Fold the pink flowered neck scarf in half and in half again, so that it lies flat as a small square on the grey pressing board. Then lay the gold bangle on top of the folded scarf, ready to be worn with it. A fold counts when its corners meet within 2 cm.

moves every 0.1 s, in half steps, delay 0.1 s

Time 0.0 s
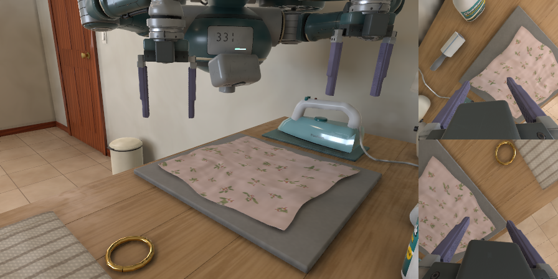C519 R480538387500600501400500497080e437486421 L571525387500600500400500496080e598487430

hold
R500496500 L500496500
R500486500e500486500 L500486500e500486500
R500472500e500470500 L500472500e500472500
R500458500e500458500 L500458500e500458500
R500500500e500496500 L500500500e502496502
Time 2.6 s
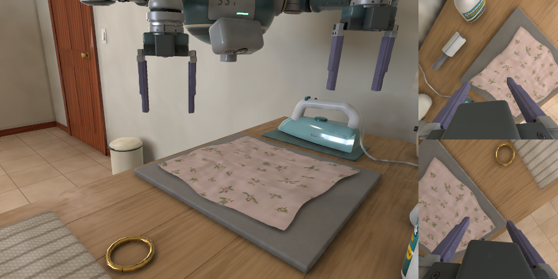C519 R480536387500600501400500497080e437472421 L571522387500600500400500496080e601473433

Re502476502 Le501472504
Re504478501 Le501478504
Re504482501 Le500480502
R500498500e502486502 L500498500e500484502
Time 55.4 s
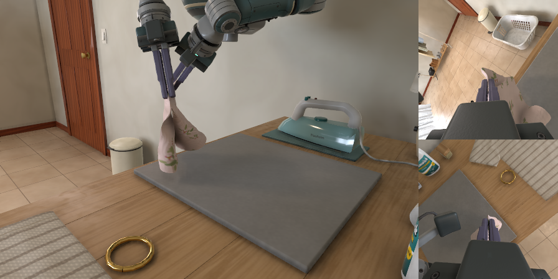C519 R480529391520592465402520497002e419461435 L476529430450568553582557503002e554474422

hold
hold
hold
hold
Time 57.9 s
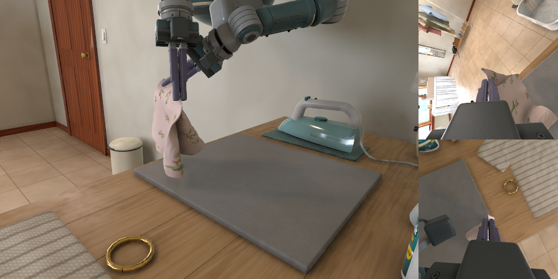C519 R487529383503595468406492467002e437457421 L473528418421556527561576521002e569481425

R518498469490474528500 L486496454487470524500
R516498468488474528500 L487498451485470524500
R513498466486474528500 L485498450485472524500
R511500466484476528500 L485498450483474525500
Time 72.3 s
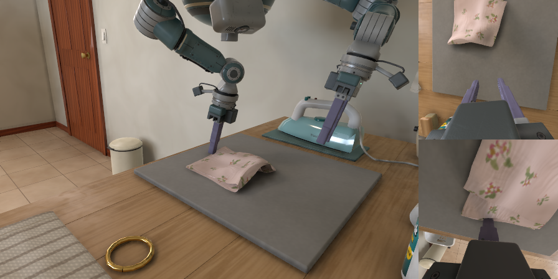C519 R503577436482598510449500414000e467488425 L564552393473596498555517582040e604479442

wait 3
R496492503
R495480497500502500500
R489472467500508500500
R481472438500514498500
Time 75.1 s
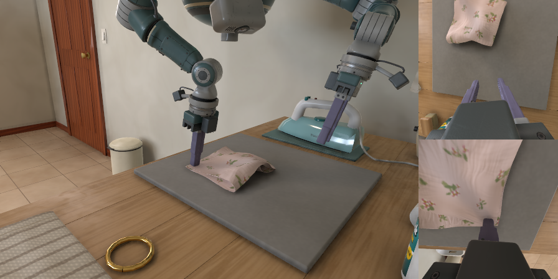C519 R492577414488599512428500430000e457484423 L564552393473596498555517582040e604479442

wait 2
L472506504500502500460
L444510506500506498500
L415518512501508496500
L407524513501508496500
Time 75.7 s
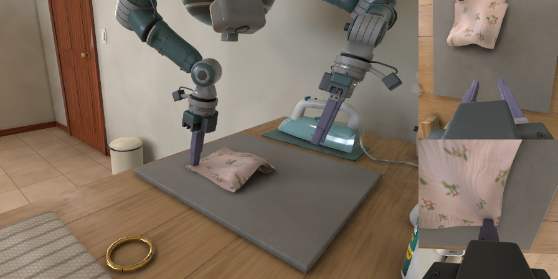C519 R491577414488599512428500430000e457484423 L557553394474597499557516581040e600481440

L401532518499510496500
L404536521499510496500
L407542525500508498500
L414546524500506498500
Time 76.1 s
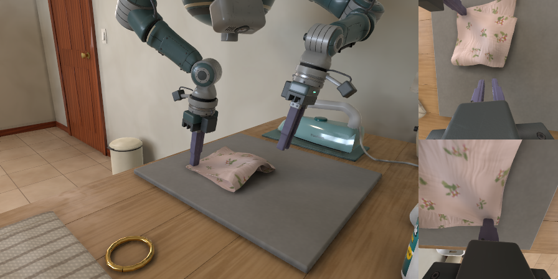C519 R492577414488599512428500430000e457484423 L541558397477597500562515577011e591485436

L442552520
L472552514500502498500
L497546508
L503536506
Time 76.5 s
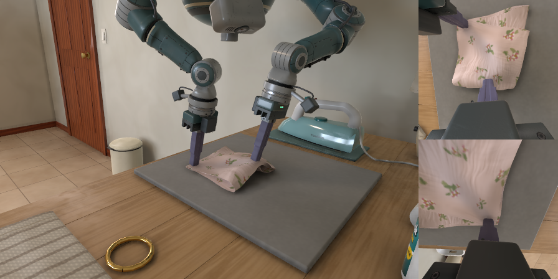C519 R491577414488599512428500430000e457484423 L528569401478598501564513576000e580492435

L508530503
L508526503
L510520503
L506514503
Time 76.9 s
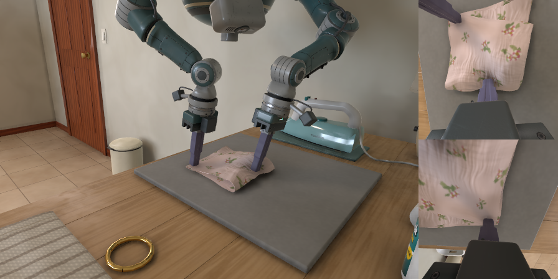C519 R491577414488599512428500430000e457484423 L529574401478598501564514576000e579493436

L505510503
hold
hold
hold
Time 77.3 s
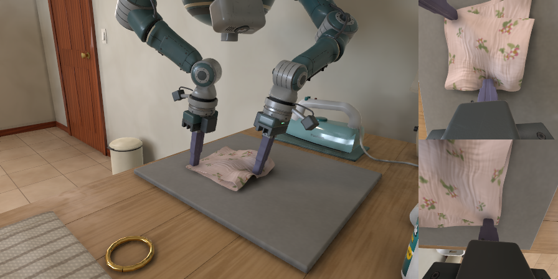C519 R491577414488599512428500430000e457484423 L530576401478598501564514576000e579494436

hold
L500480502
L502460500500500502500
L508440497502500502500
L517434494505498503500e535466489
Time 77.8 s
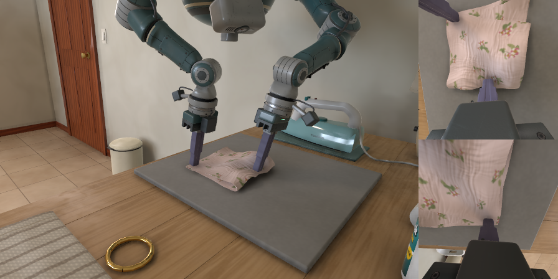C519 R491577414488599512428500430000e457484423 L531571401478597501564514576000e583491436

L533438487506494503500
L550450481509492505500
L561460477511492505500
L565466477511492505500
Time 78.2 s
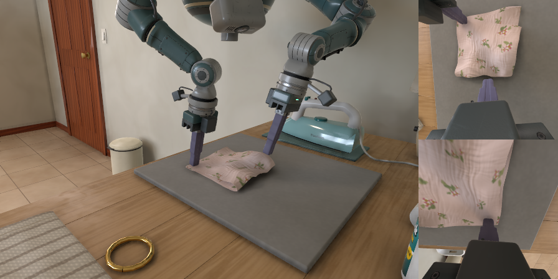C519 R491577414488599512428500430000e457484423 L538560398475597504561512579000e590485435

L558476482509492505500
L547484488507494505500
L527492494
hold
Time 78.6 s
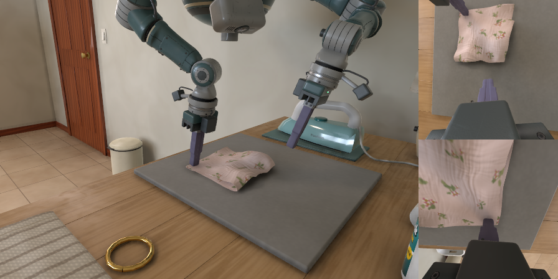C519 R491577414488599512428500430000e457484423 L549555395472596508557510582000e594482435

hold
hold
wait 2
L500502500502500500500
hold
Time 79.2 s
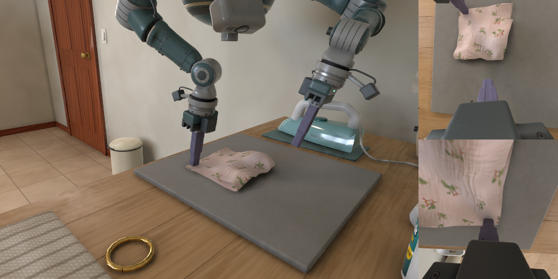C519 R491577414488599512428500430000e457484423 L549555395472596508557509582000e594482435

hold
L498500502
hold
hold
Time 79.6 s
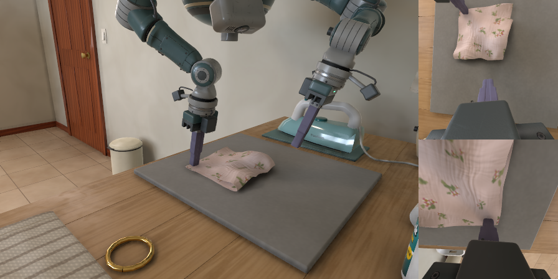C519 R491577414488599512428500430000e457484423 L549555394472596509557509582000e593482435

R494474499500504502500 L500474502500500500540
R490446487498508502536 L500446500500500500540
R481422448490520501500 L501426494500500500540
R470418413482530502500 L498426488500500500540
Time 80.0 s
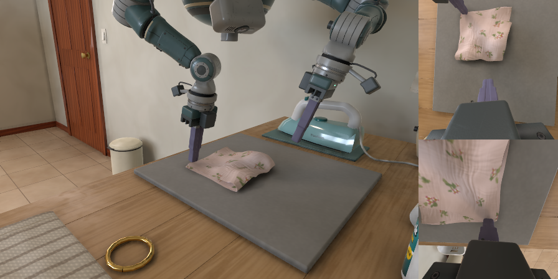C519 R490570412488599512426499433000e453479421 L549549395472596509557509582000e596479435

R461416392476540503500 L498426486500500500540
R461418390476542503500 L498426486500500500540
R461418390474544502500 L500426486500500500540
R460418388471546498500 L498422486500500500540
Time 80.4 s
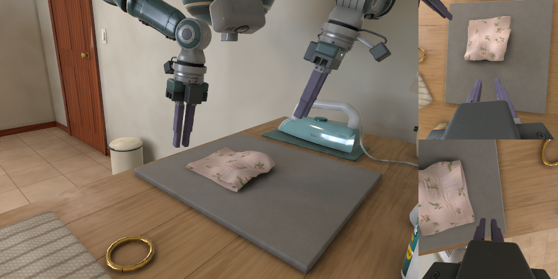C519 R484556395487599501413490452016e449471419 L549536392472596508557509582031e597474433

R458418389471546496500 L498422486502500498539
R458418389469546496500 L498418484
R460418386467546494500 L498418482
R460418386466546491500 L498416484
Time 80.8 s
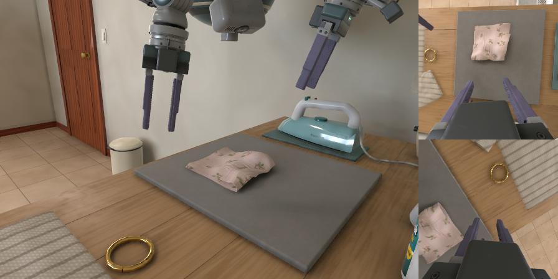C519 R474538370487598484402485488036e445461418 L549518389473596509556508582072e595465429

R458418387464548487500 L500414484
R459418391464546485500 L498414484
R465432408468538488500 L500428486
R474450431476528489500 L499448490
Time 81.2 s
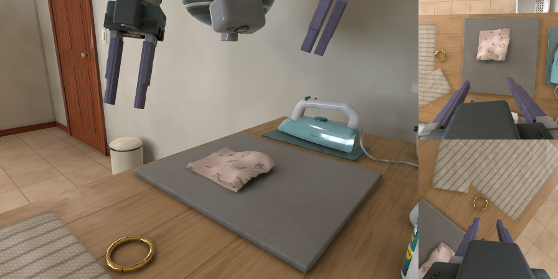C519 R466522349488593466403495522036e447457417 L548501386473596509557508582079e592457426

R487474463487514494500 L501474494
L500490498
R500500498498500500500 L500500500
hold
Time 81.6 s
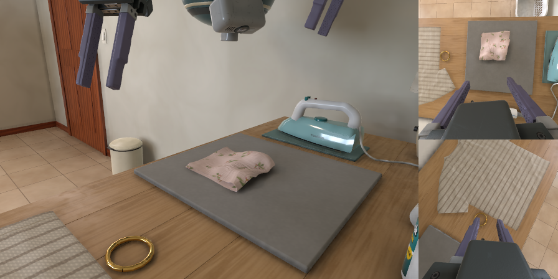C519 R463517342487591460405501531036e448456416 L548496384473596509557508582079e591455425

hold
R500504500 L500502500
R500510500e502512500 L500510500e502510500
R500522500e502524500 L500522500e502520500
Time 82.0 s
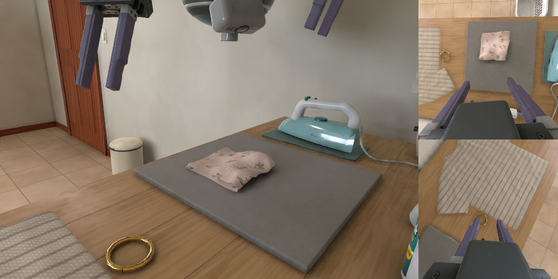C519 R463517342487590459405501531036e448457416 L548497385473596509557508582079e591456425

R500534502e500532500 L500534500e502532500
R500544500e502540500 L500544500e502542500
R500548500e502546500 L500550500e504546499
R500550500e502548500 L500550500e502548502
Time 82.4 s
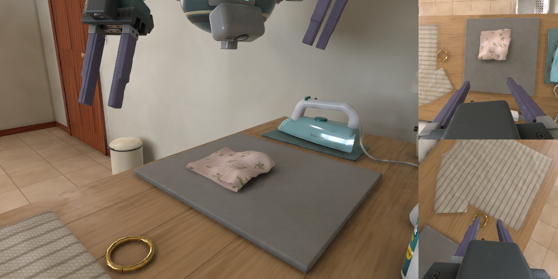C519 R463526342487590459405501531036e448464416 L548505385473596509557508582079e591463425

R500544500e502542500 L500544500e502542500
R500538500e502536498 L500538500e502540500
R500542500e500542500 L500542500e502542500
R500546500e500548500 L500546500e502546500
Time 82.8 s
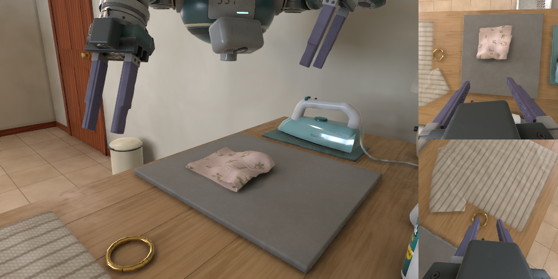C519 R464534342487590459405500531036e448472416 L548514385473596509557508582079e591472425

R500546502e500548500 L500546500e502548500
R500544500e500544500 L500544500e500546500
R500542500e502544500 L500542500e502546500
R500538500e502540500 L500538500e502538498
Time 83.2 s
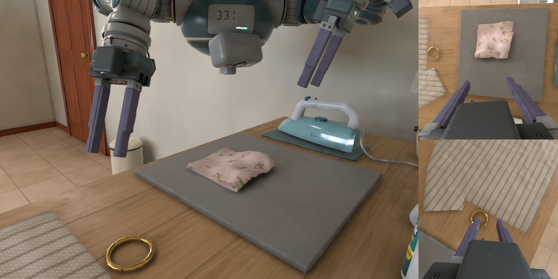C519 R464542342487590459405501531036e448479416 L548522385473596509556508582079e591479425

R500540500e500540500 L500540500e500540500
R500538500e500538500 L500538500e502540500
R500542500e500542500 L498542500e500542500
R500544500e502546500 L500544500e502546500
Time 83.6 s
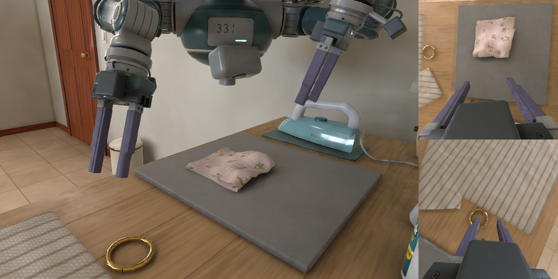C519 R464550342487590459405501531036e448487416 L548529385473596509557508582079e591487425

R500544500e502544500 L500544500e502544500
R500540500e500540500 L500540500e500540500
R500542500e500542500 L500542500e502542500
R500542500e500544500 L500542500e500544500
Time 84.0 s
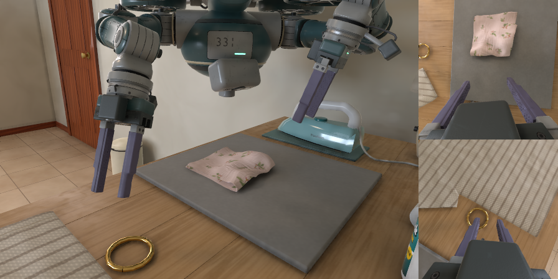C519 R464558342487590459405501531036e448496416 L548538385473596509557508582079e591495425

R498540500e500540500 L500540500e500540500
R500536500e502534500 L500536500e502536500
R500532500e500534500 L500532500e502534500
R500524500e498532500 L500524500e500530498
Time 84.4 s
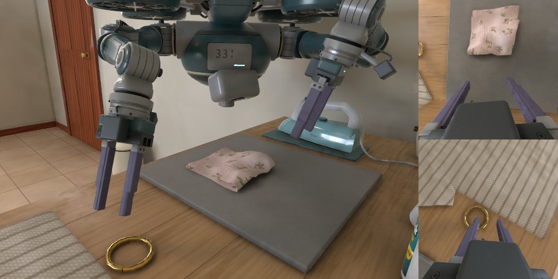C519 R464566342487590459405501531036e448504416 L548545385473596509557508582079e591503425

R500514500 L500514500e498520498
R500504500
hold
hold
